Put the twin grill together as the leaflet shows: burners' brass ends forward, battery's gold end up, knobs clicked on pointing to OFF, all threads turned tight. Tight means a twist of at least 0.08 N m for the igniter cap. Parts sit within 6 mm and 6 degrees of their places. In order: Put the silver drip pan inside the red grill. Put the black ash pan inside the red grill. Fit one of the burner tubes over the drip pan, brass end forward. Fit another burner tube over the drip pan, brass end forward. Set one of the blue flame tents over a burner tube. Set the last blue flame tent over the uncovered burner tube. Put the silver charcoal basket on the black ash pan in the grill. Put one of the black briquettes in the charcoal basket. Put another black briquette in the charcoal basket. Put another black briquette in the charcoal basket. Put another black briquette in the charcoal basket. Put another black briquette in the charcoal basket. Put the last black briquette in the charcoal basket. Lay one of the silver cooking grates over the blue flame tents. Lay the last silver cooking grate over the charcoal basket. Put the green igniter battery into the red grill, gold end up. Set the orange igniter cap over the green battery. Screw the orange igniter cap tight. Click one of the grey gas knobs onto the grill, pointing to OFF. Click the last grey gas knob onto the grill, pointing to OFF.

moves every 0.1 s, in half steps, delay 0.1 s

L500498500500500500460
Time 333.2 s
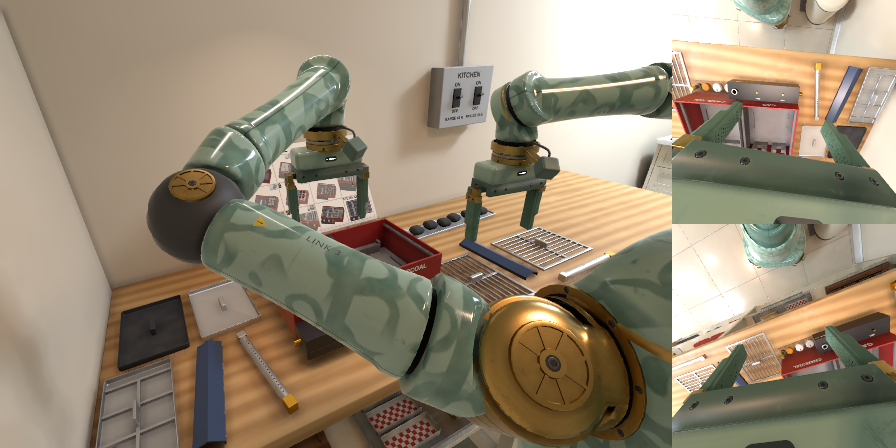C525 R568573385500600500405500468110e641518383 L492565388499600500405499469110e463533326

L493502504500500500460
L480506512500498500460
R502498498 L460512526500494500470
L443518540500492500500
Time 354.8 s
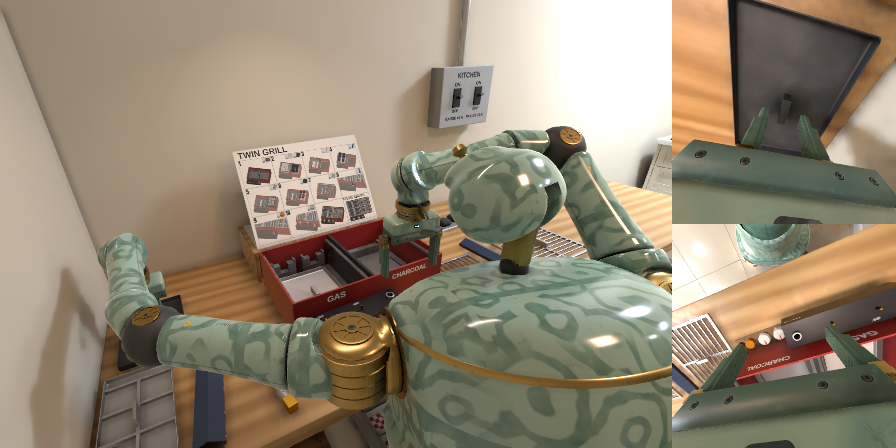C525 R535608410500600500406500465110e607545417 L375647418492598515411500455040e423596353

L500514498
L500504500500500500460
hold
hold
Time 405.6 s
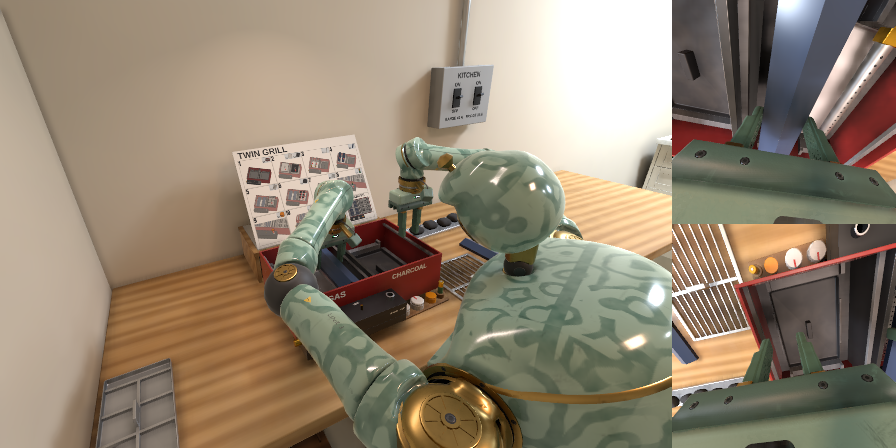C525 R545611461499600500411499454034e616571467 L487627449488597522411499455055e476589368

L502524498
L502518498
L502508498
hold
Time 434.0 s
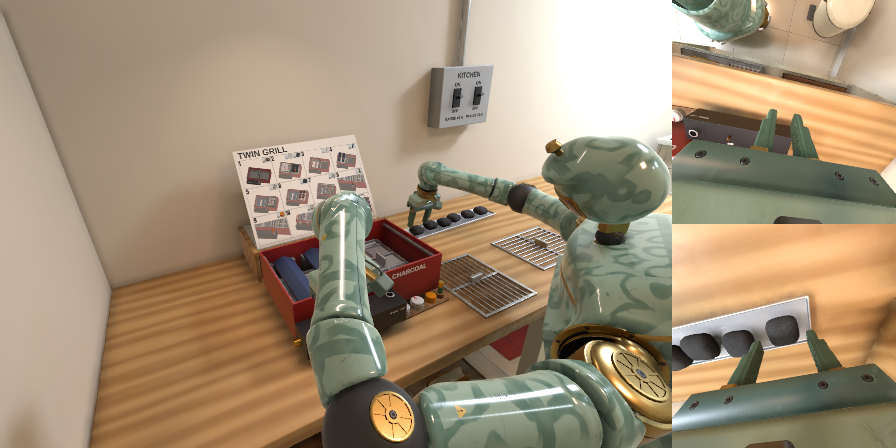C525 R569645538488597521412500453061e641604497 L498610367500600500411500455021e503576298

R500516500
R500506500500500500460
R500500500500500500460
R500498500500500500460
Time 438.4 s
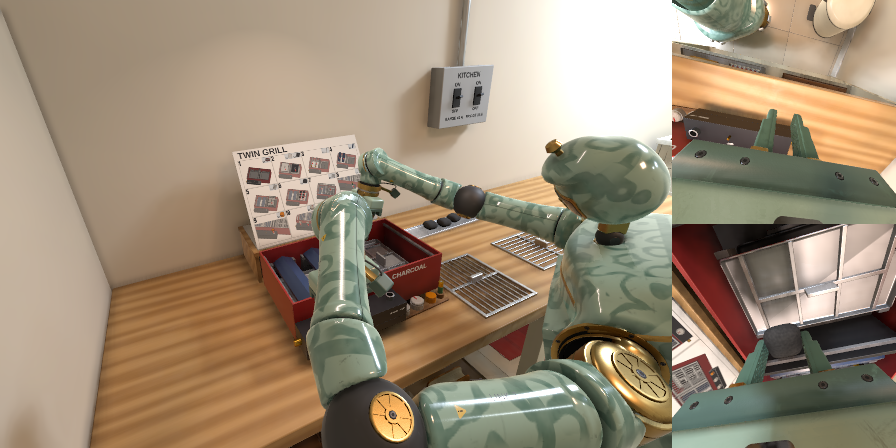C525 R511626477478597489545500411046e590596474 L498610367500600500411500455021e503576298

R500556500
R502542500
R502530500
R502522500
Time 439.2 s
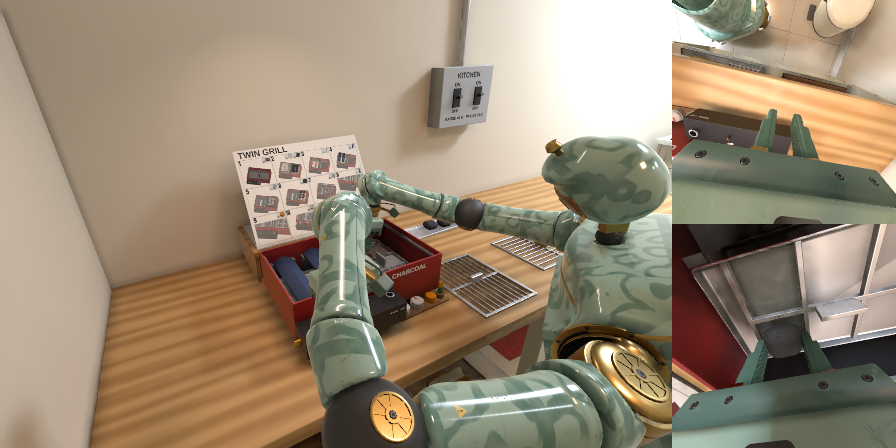C525 R511636477478597489545500411046e592604475 L498610367500600500411500455021e503576298

R502498498500500500508
hold
hold
R500490500
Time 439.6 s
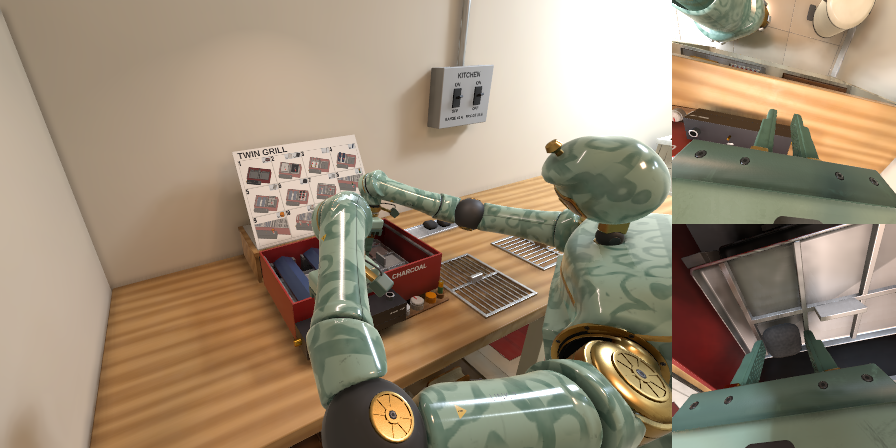C525 R511636477478597489545500411054e592604475 L498610367500600500411500455021e503576298

R500474500
R502450500
R502424500
R504408501
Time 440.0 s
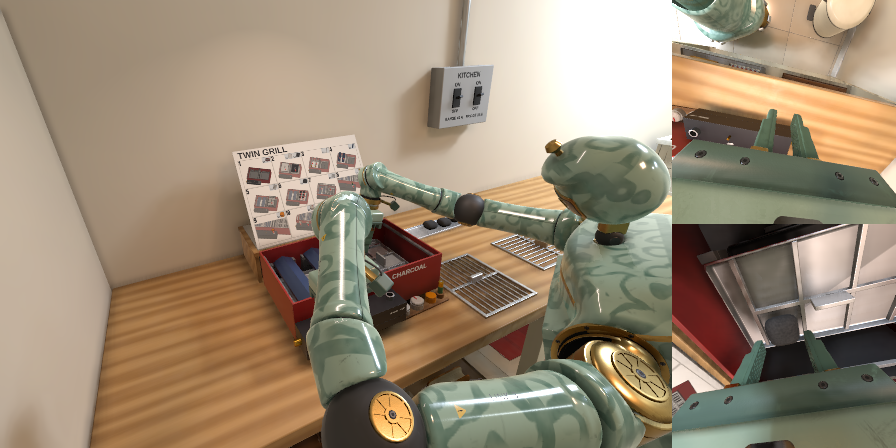C525 R511625477478597489545500411054e590597474 L498610367500600500411500455021e503576298

R509400506
R530414527502502498507
R560442555503504495500
R581470576503504493500
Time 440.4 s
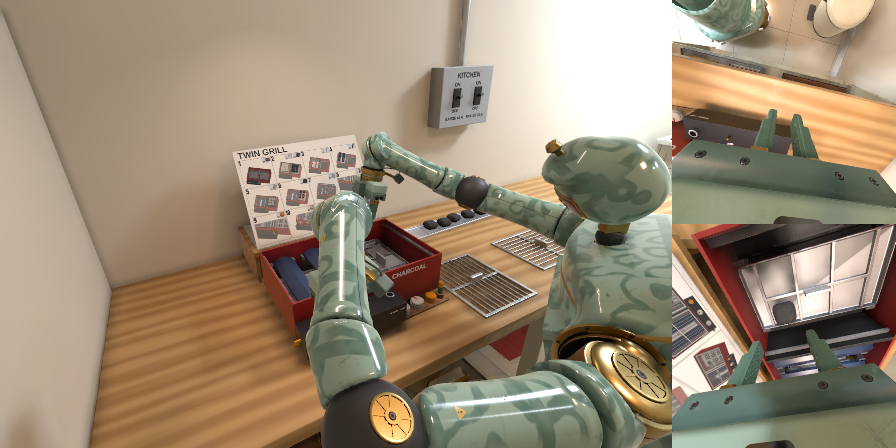C525 R518608483480597490544500410061e593586476 L498610367500600500411500455021e503576298

R590488584503504493500
R590498584502504491500
R593502585504504491500
R593502585504504491500
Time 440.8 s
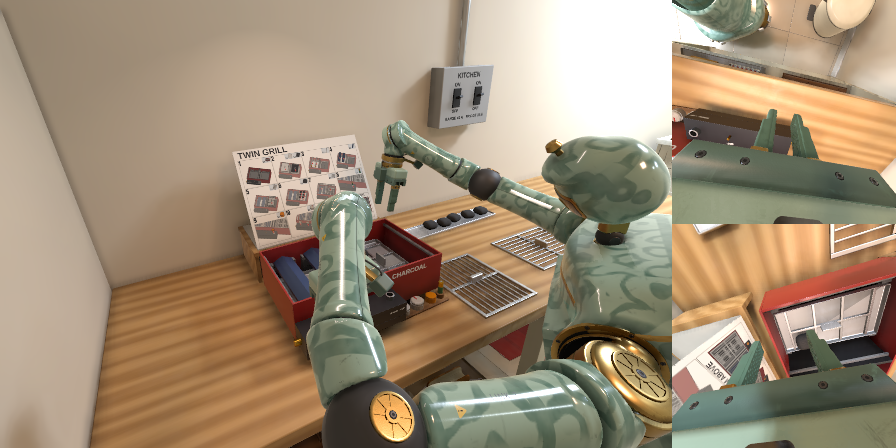C525 R537606502485599494541501409061e607585486 L498610367500600500411500455021e503576298

R593500585502504491500e563482528
R591500586502504491500e557478521
R593500585504506491500e551478518
R592500583504506491500
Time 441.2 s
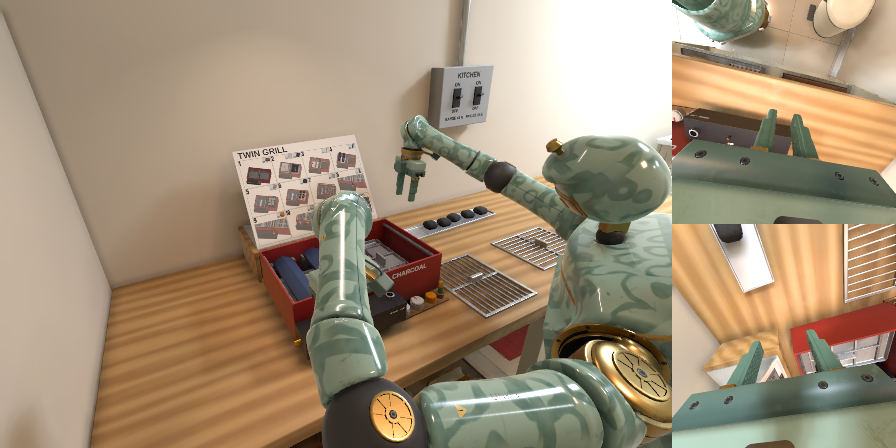C525 R557606522491600497538500408061e620581492 L498610367500600500411500455021e503576298

R590500584504504491500
R588506584504504491500
R588518580502504491500
R575546568503504493500
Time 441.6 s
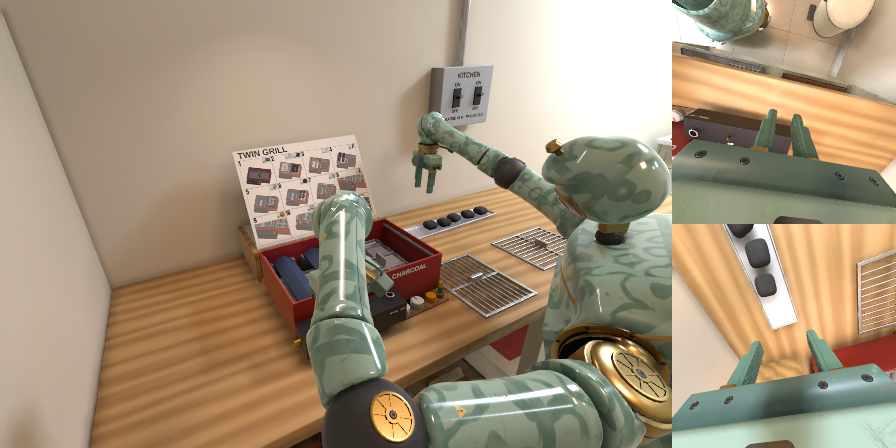C525 R577608540497600498535499406061e625581493 L498610367500600500411500455021e503576298

R553580550503504495500
R531596531503502495500
R513592512
R502570502
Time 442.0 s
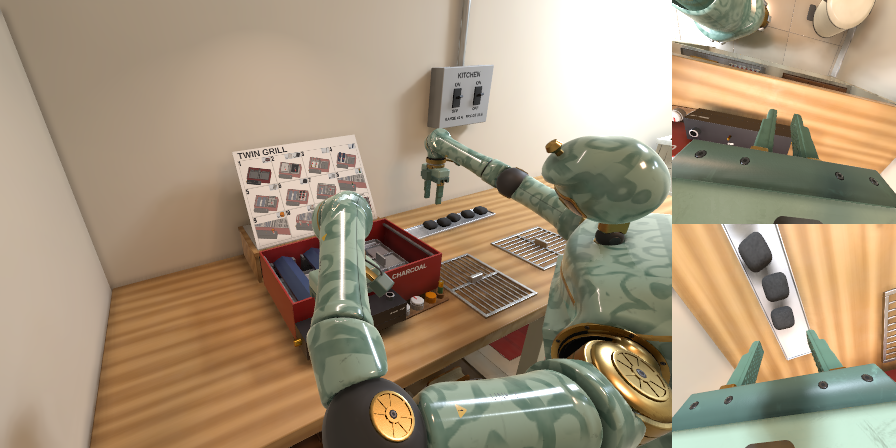C525 R585628548500600500534500406061e631592496 L498610367500600500411500455021e503576298

R502544500
R502524500
hold
R500500498
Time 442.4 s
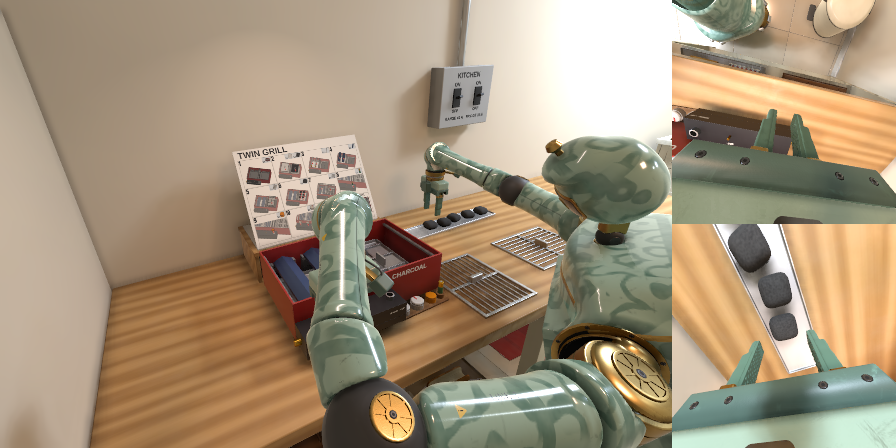C525 R585634548500600500534500406061e633596496 L498610367500600500411500455021e503576298

hold
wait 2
R500516500500498500500
R498534500500496500500
R498550500500496500500
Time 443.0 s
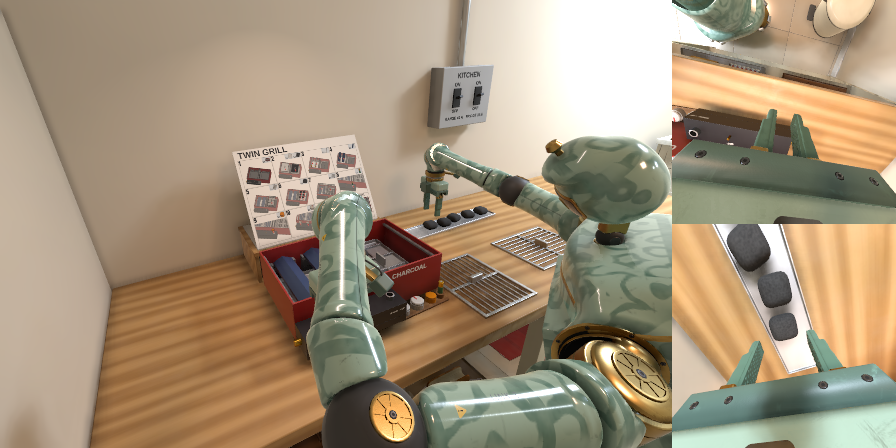C525 R585637548500600500535500406061e633597496 L498610367500600500411500455021e503576298

R498554500
R500544500
R500528500
R502514498
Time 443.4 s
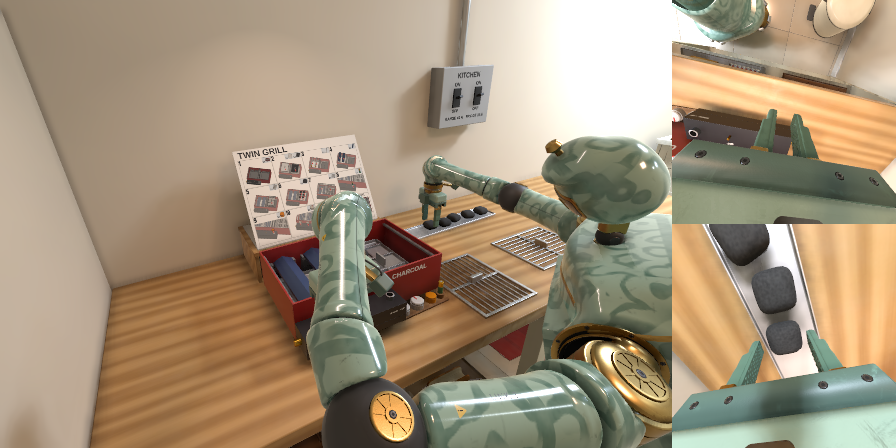C525 R584648548500600500536500407061e633602496 L498610367500600500411500455021e503576298

R502504498502498500460
R502500500500500500460
R502500500500500500460
R500500500500500500490
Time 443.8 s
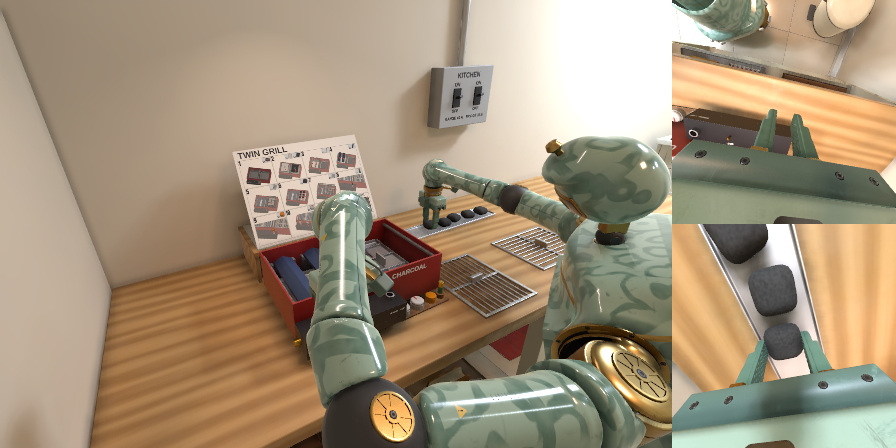C525 R584649548500600500536500407046e634603496 L498610367500600500411500455021e503576298

R500500500500500500490
R500500500500500500490
hold
hold
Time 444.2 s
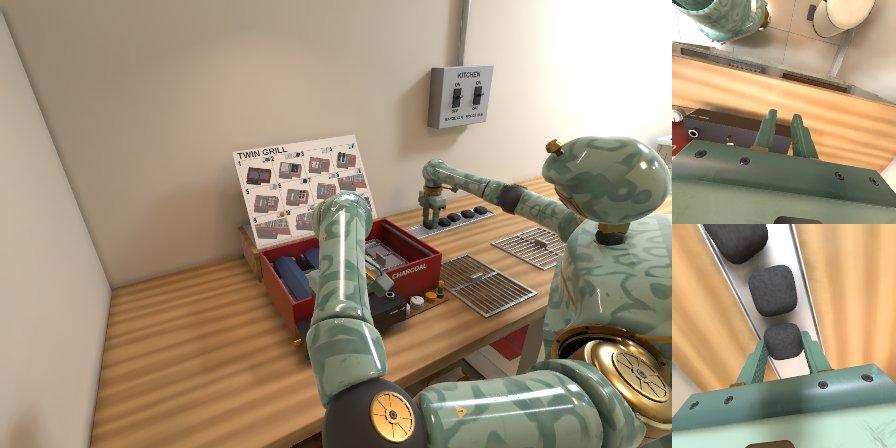C525 R584649548500600500536500407046e634603496 L498610367500600500411500455021e503576298

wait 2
R500482500
R502462500
R502438498
R502422498
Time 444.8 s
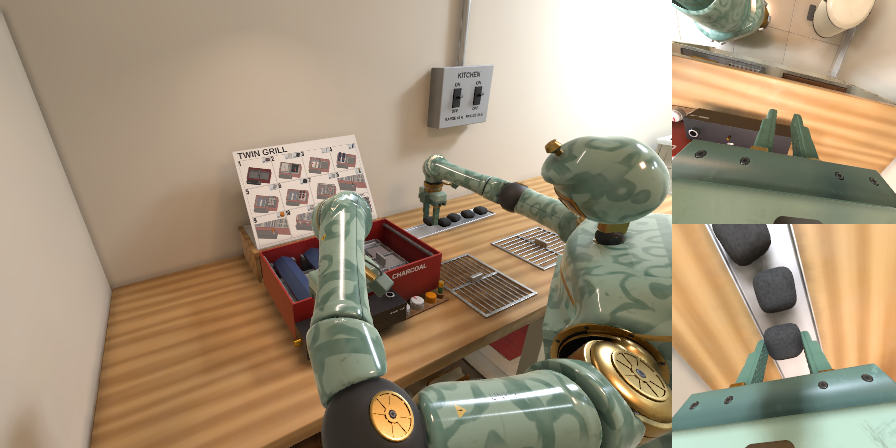C525 R584641548500600500536500407046e633599496 L498610367500600500411500455021e503576298

R499412496
R494408491
R478406472
R459414449500498500500
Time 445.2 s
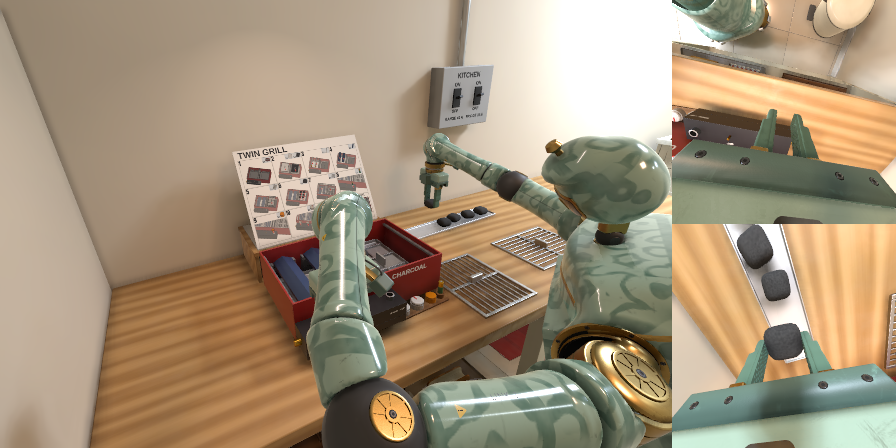C525 R582621545500600500536500407046e629589495 L498610367500600500411500455021e503576298

R441442428500496500500
R427472413498496500500
R419492404498496500500
R419498402498494500500
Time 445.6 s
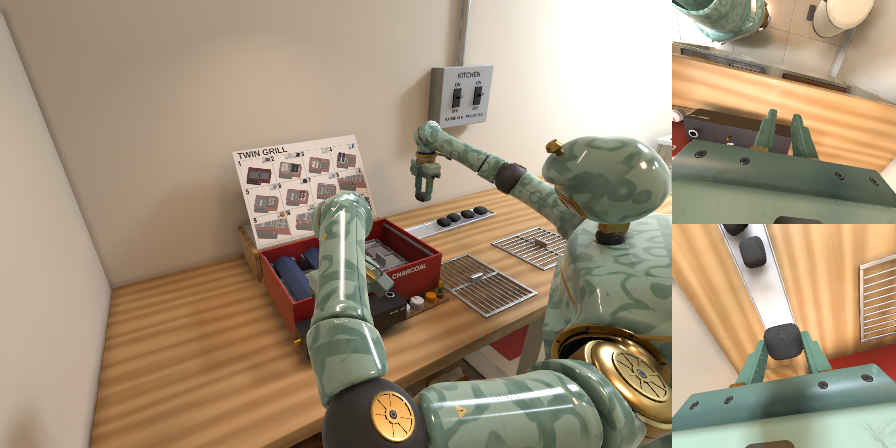C525 R565613525500600501539501408046e626585494 L498610367500600500411500455021e503576298

R419500402498494500500
R419502402498496500500
R421502404498496500500
R424500405498496500500
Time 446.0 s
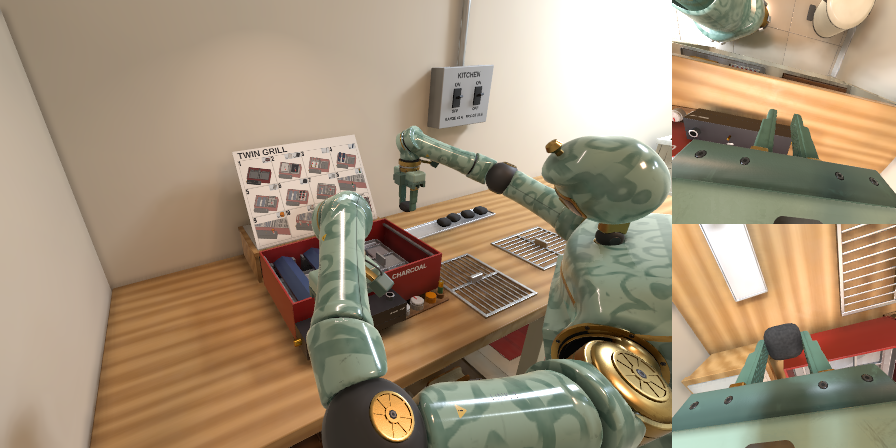C525 R547613504500600500543500410046e616583490 L498610367500600500411500455021e503576298

R432498416500496500500
R443498432500496500500
R462500453
R478500472
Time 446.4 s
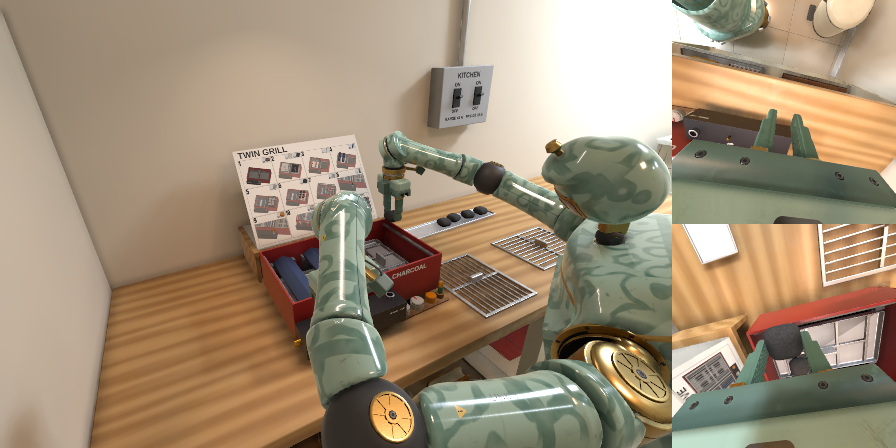C525 R537613491501600500545500410046e605581484 L498610367500600500411500455021e503576298

R491498487
R497498495
hold
hold
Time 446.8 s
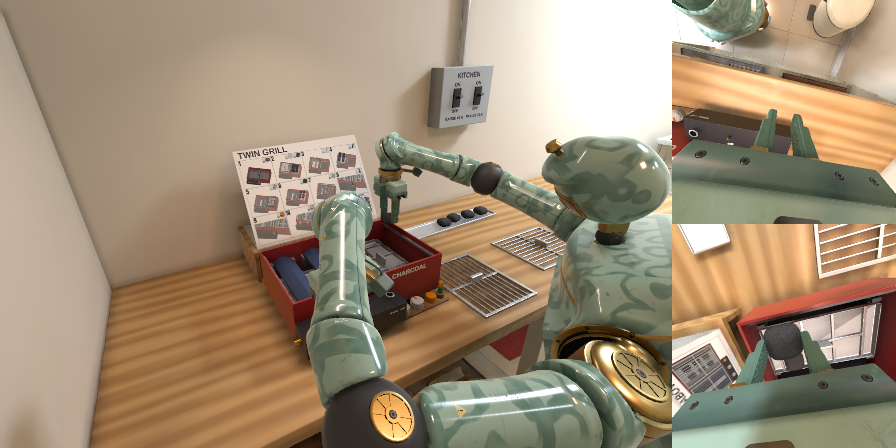C525 R535613489500600500545500410046e604581484 L498610367500600500411500455021e503576298

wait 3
R491506494
R477514486
R465522480500498500500
R461526479
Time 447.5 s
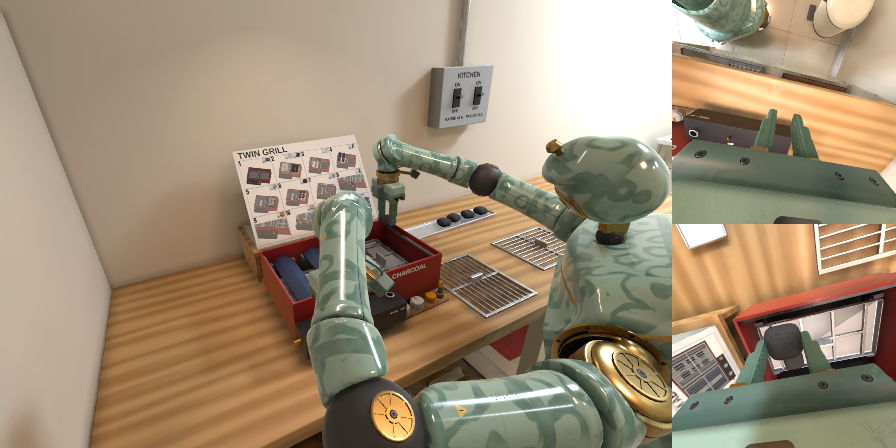C525 R532616487501600500545500411046e600582481 L498610367500600500411500455021e503576298

R468520484
R480516490
R491518494
R497528496
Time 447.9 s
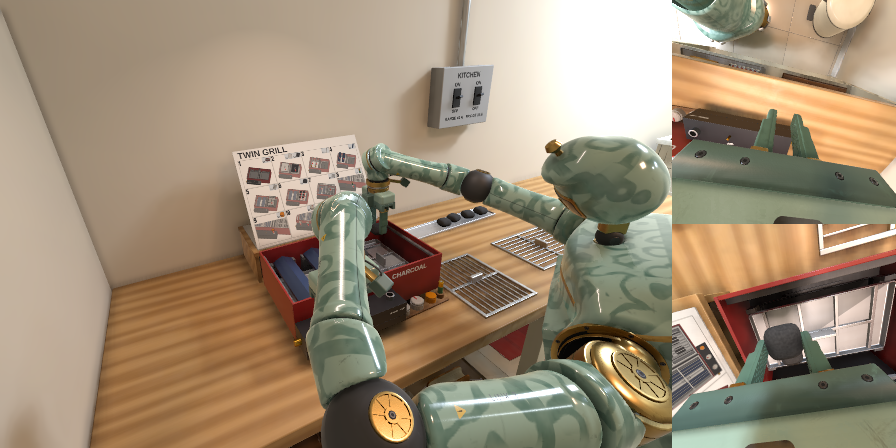C525 R525621484501600500545500411046e595585478 L498610367500600500411500455021e503576298

R502542500
R502552500
R502548500
R502538500
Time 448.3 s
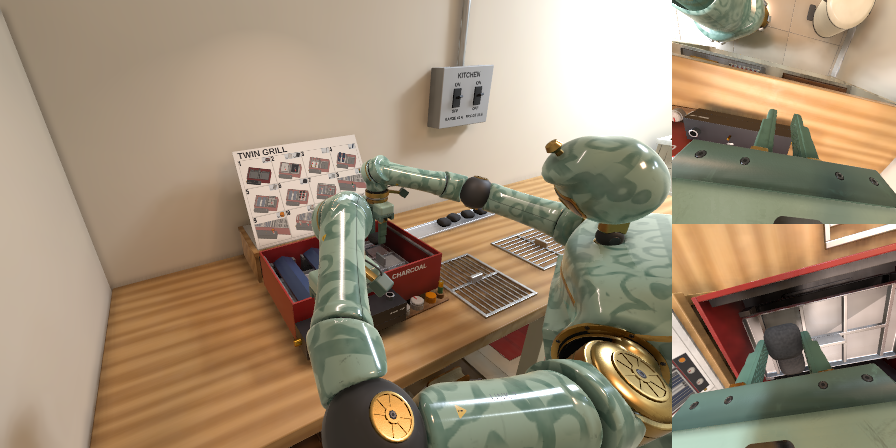C525 R525631484500600500545500411046e596592479 L498610367500600500411500455021e503576298

R502526500
R502520500
R500510500
hold
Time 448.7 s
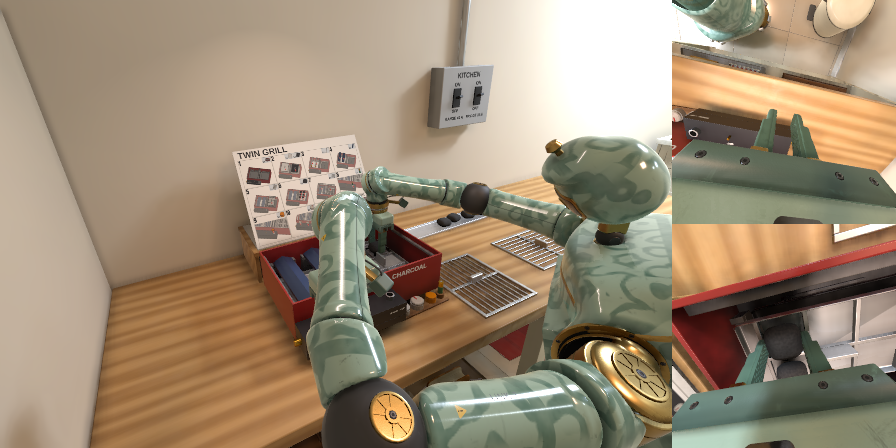C525 R525636484500600500545500411046e597594480 L498610367500600500411500455021e503576298

hold
R502500500500500500510
R502500500500500500509
hold
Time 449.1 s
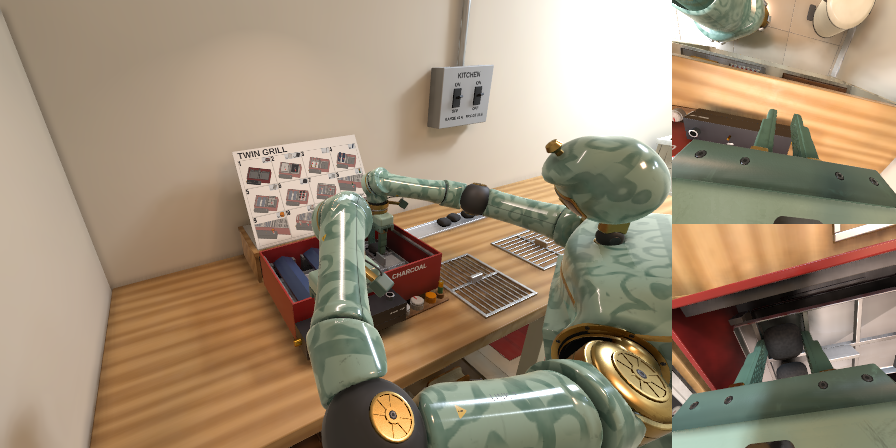C525 R525637484500600500545500411055e597595480 L498610367500600500411500455021e503576298

hold
R500496500
R500482500
R502462498
R502436498
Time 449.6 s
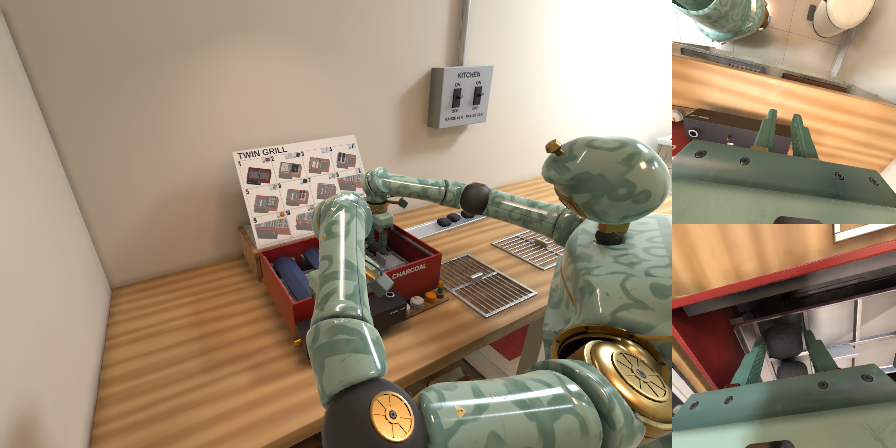C525 R525634484500600500545499411055e596592480 L498610367500600500411500455021e503576298

R502414500
R507402505
R517402513500500500507
R542424538500502500500
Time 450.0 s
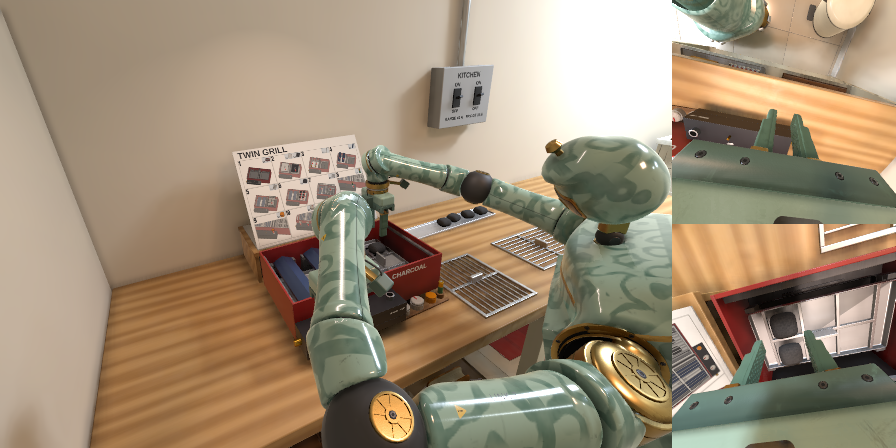C525 R526615485500600500545500411056e596579477 L498610367500600500411500455021e503576298

R570454563500504500500
R587480578500504500500
R592494581500504500500
R592498581500504500500
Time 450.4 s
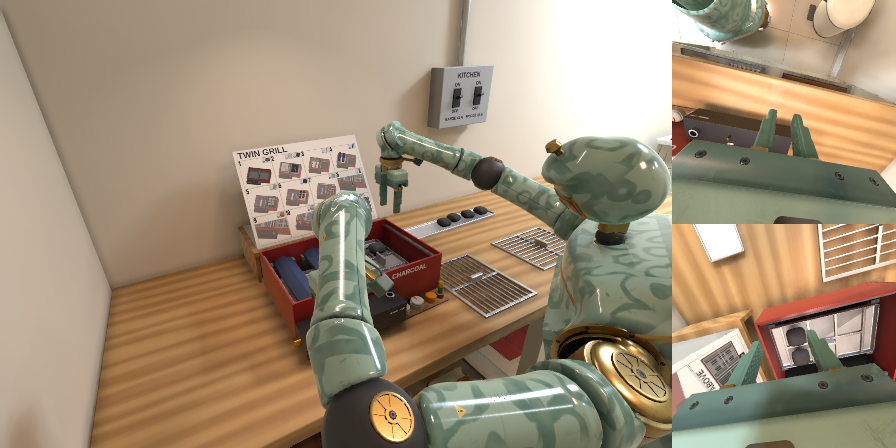C525 R542606500500600500543500410062e611577486 L498610367500600500411500455021e503576298

R592500581500504500500
R592500581500504500500
R592500583500504498500e563494518
R592500583500504498500
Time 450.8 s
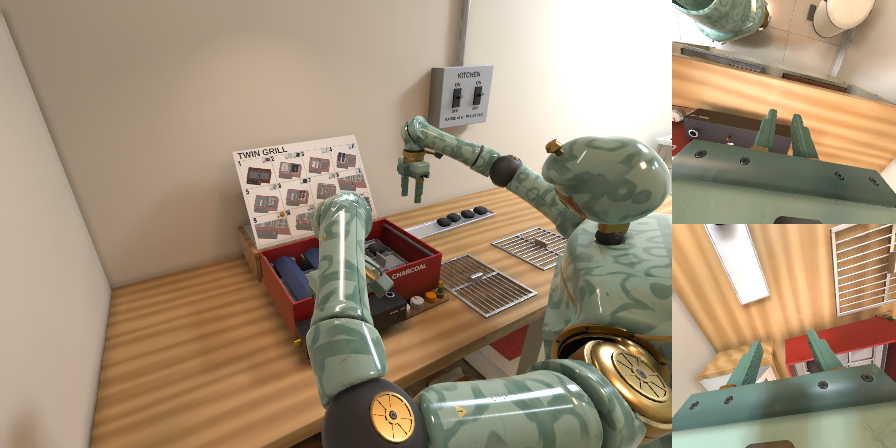C525 R562606518499600500540500408062e626578493 L498610367500600500411500455021e503576298

R592500581500504500500
R592500581502504500500
R592502581502506500500
R588512580
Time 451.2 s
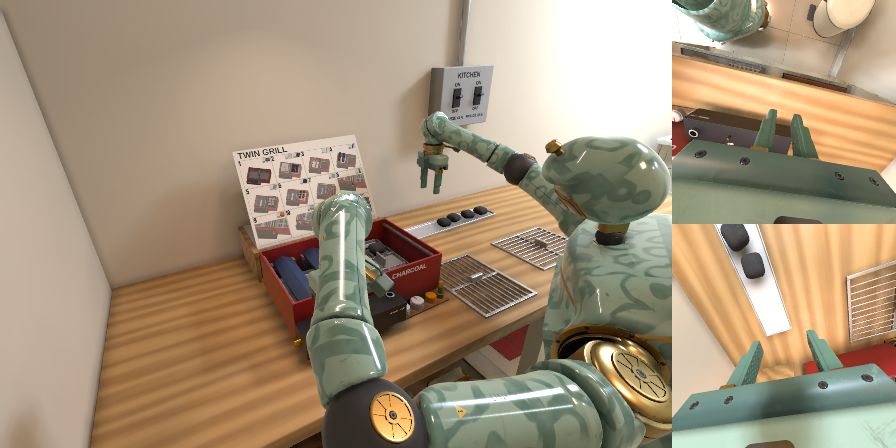C525 R582607537500600500537500407062e635579495 L498610367500600500411500455021e503576298

R583528575502504500500
R565562558
R543590540502502498500
R523596522
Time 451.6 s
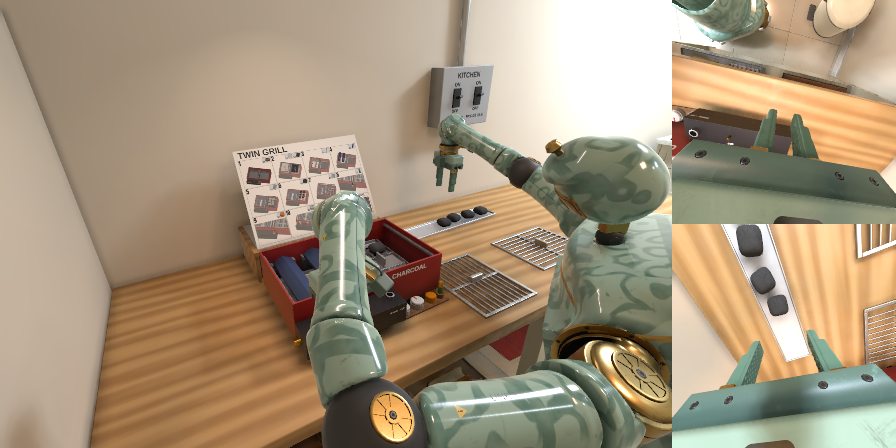C525 R598617551500600500535500406062e639586496 L498610367500600500411500455021e503576298

R507584507
R500560500
R500536498
R500516498
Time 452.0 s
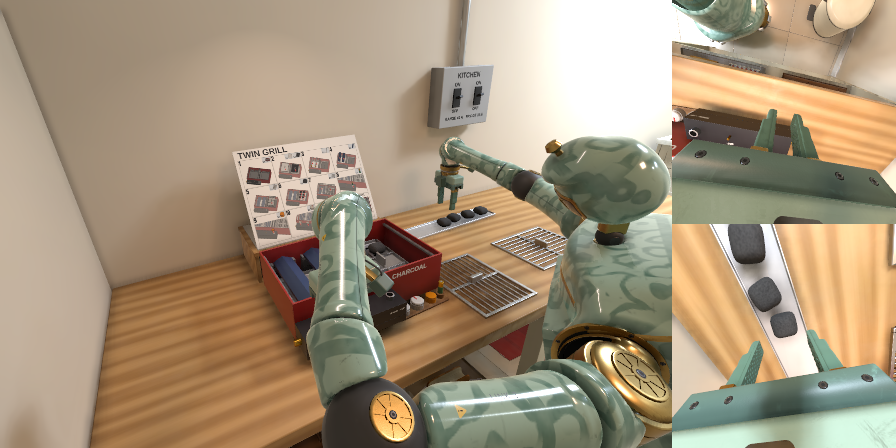C525 R599633553500600500535500406062e643593497 L498610367500600500411500455021e503576298

hold
hold
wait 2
R500516498
R498534498500498500500
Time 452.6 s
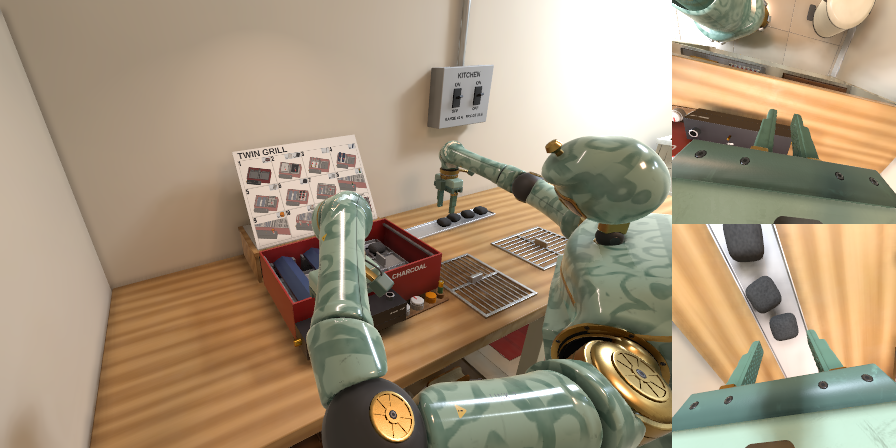C525 R599635553500600500535500406062e643594497 L498610367500600500411500455021e503576298

R498548500
R500554500500498502500
R502544500
R502528500
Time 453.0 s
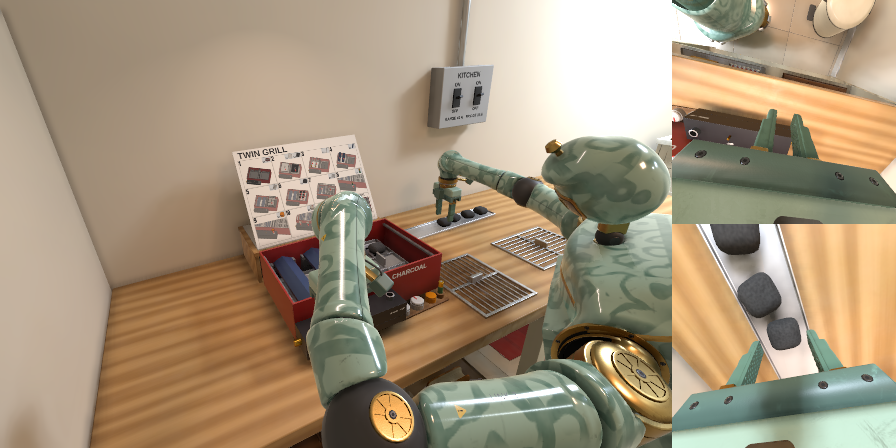C525 R599646553500600500536500407062e645599497 L498610367500600500411500455021e503576298

R500514500
R500506498500500500460
R500500498500500500460
R502498500500500500460
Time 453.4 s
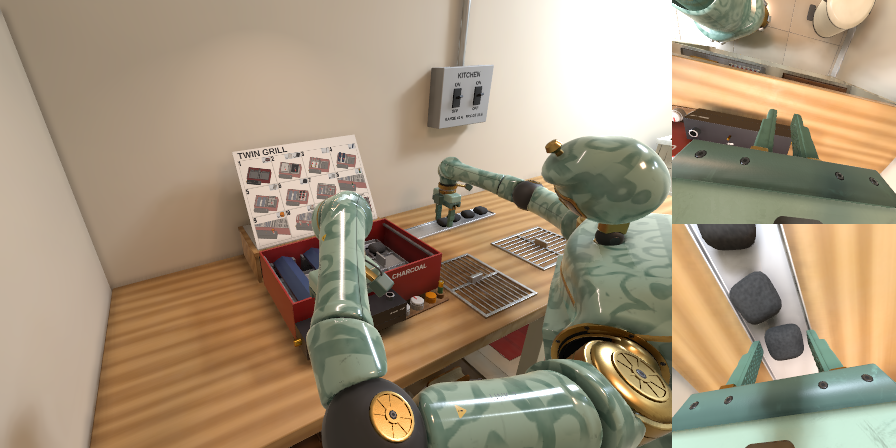C525 R599649553500600500536500407047e645600497 L498610367500600500411500455021e503576298

R500498500500500500490
R500498500500500500490
R500498498500500500490
hold
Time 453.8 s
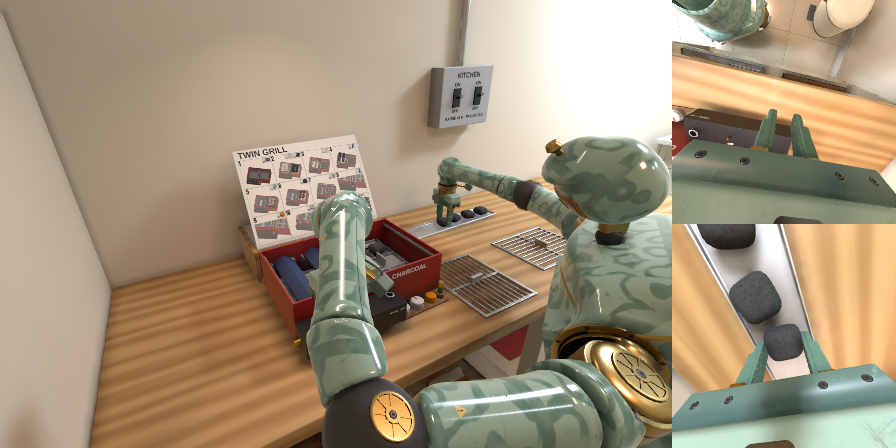C525 R599649553500600500536500407046e645600497 L498610367500600500411500455021e503576298

R502498500
hold
hold
hold
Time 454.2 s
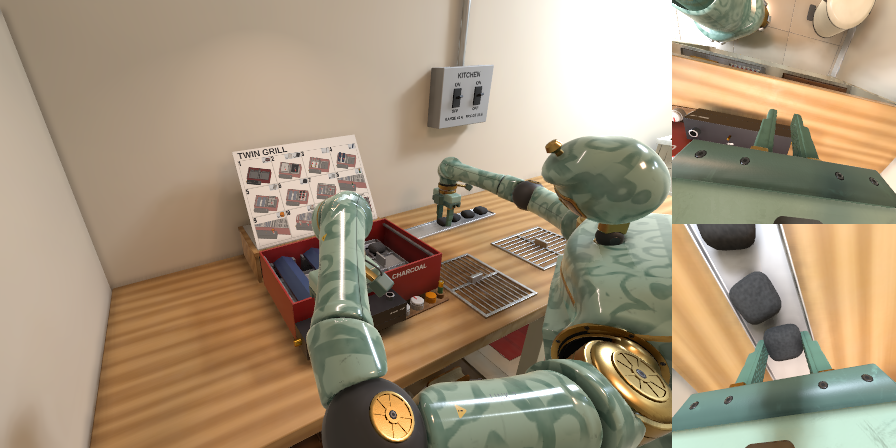C525 R599649553500600500536500407046e645600497 L498610367500600500411500455021e503576298

R500480498
R502458498
R502434500
R502418500
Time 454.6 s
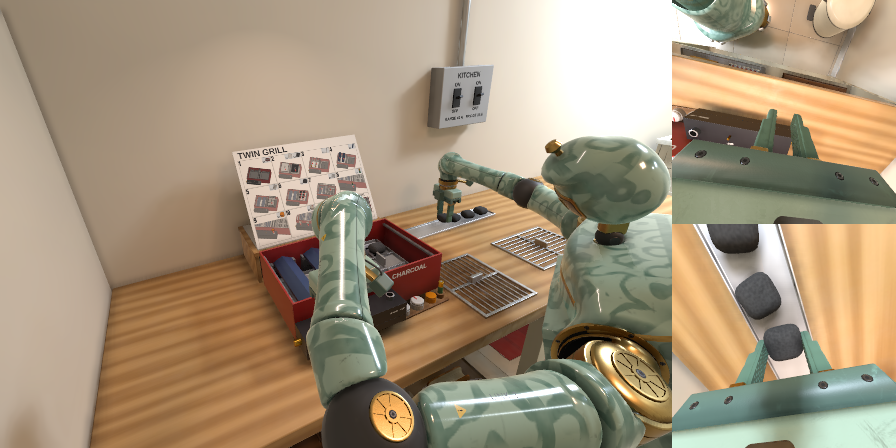C525 R599641553500600500536500407046e644597497 L498610367500600500411500455021e503576298

R497408495
R491402487
R472406463500498500500
R448420437e495458495
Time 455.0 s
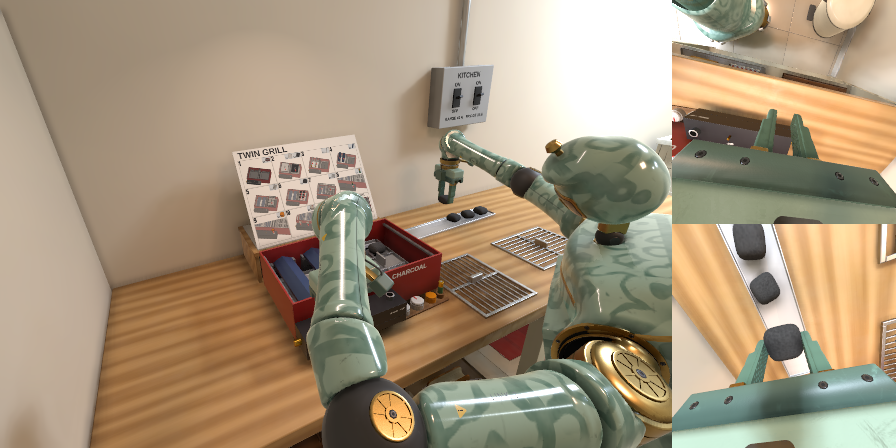C525 R596620550499600501536501407046e641588497 L498610367500600500411500455021e503576298

R432452418500498498500e493468497
R421480404498496498500
R417498401496496501500
R416500399496496501500
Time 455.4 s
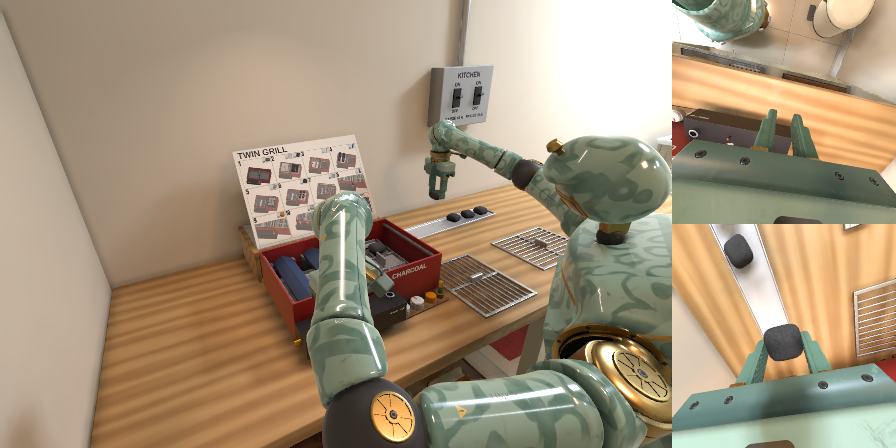C525 R579613530500600501538501408046e639583496 L498610367500600500411500455021e503576298

R418500398498496500500
R416500397
R414500397498496500500
R416502399
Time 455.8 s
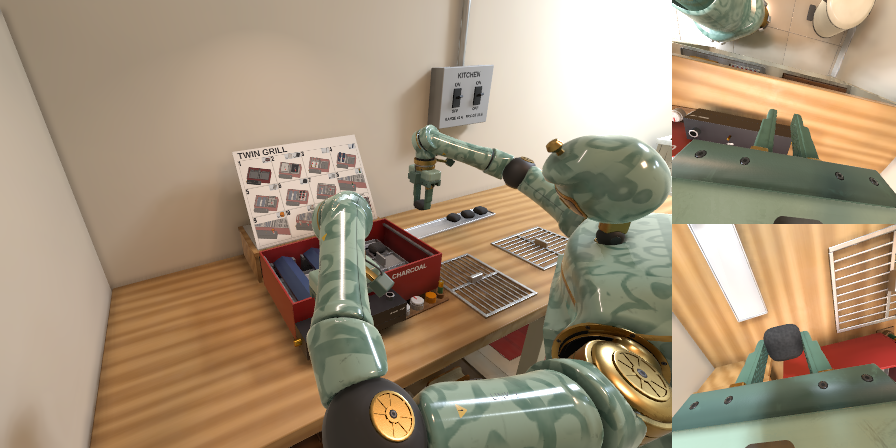C525 R561613508500600501541501409046e629580494 L498610367500600500411500455021e503576298

R418502398498496500500
R416500399
R416498399500498502500
R419498402500496502500
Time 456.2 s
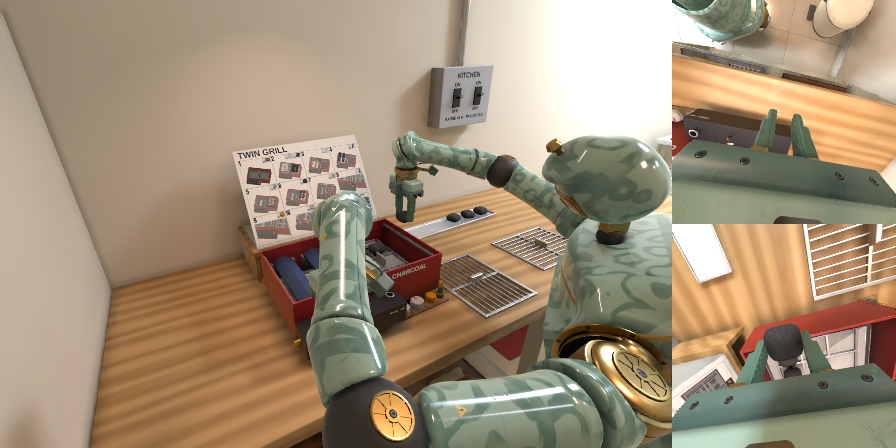C525 R543613486500600501543500410046e613577488 L498610367500600500411500455021e503576298

R429500412
R440502424
R457500448498498502500
R476498470
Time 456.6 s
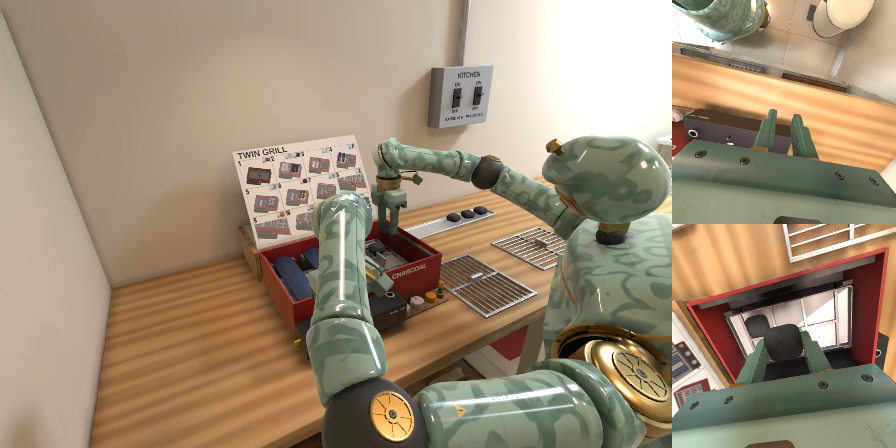C525 R529613469500600500545500411046e600575479 L498610367500600500411500455021e503576298

R491500487
R497500495
hold
hold
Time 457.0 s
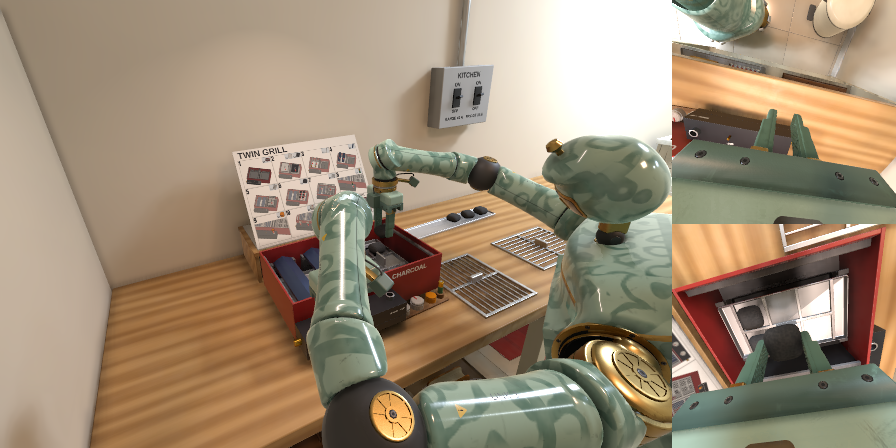C525 R528613468499600500545500411046e598575478 L498610367500600500411500455021e503576298

hold
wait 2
R490506492
R479514486
R467522480
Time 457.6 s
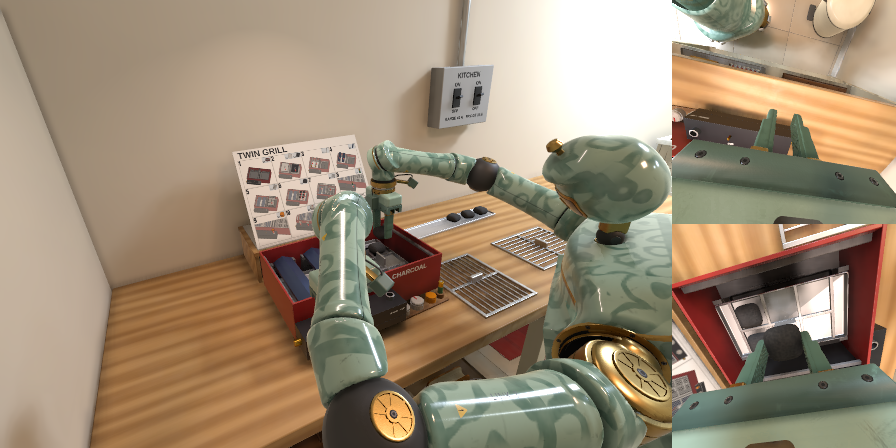C525 R526615466500600500545500411046e596576476 L498610367500600500411500455021e503576298

R463526477500498500500
R470522482
R480516490
R491520494
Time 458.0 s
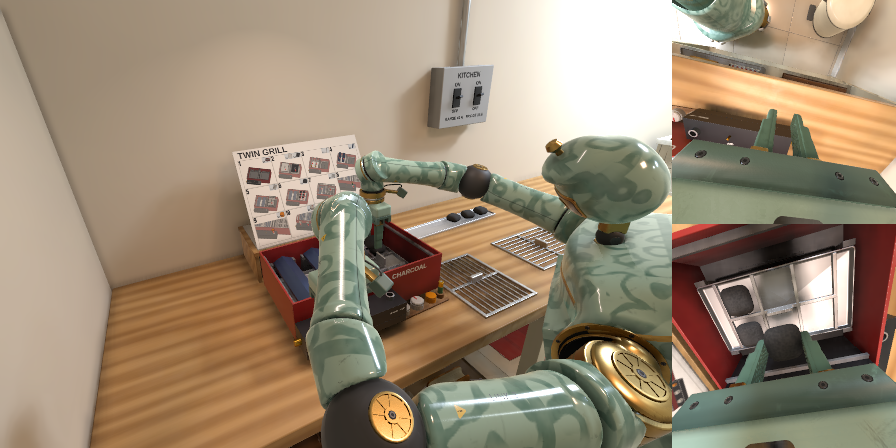C525 R519620462500600499546499411046e590579471 L498610367500600500411500455021e503576298

R498528498
R502542500
R502552500
R502548500
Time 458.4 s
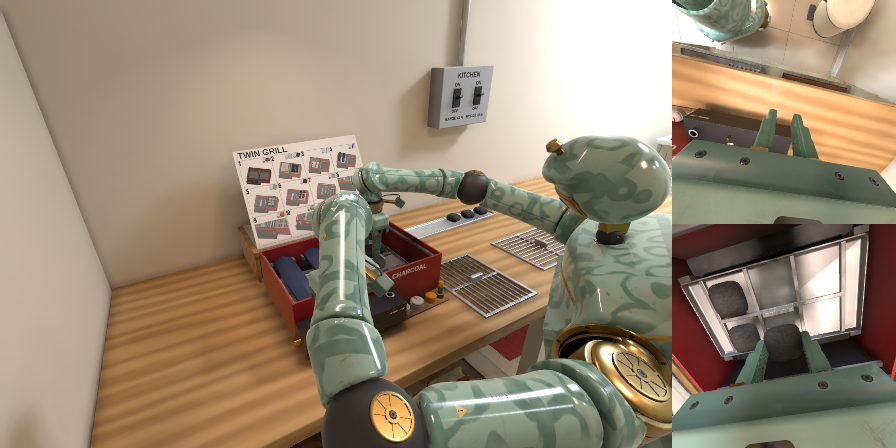C525 R519629462500600499546500411046e590585473 L498610367500600500411500455021e503576298

R500536500
R502528500
R502520500e498520502
R502510500
